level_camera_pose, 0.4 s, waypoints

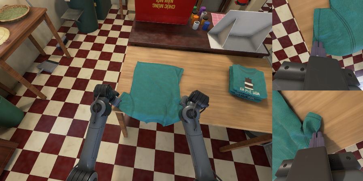R 292 701 328, 10 95 29, 88 6 -48, 2. L -116 707 353, 16 97 21, 80 0 -60, 2. Base. Head 8 58. Camera 1505, 0 85 53, 100 0 0
R573675332510595529588506452002 L471677338516597521580500440002 B500500500 E500500

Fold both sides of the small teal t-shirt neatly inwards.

R576673331511595530588505452000 L471677338516597521580500440000 E499500
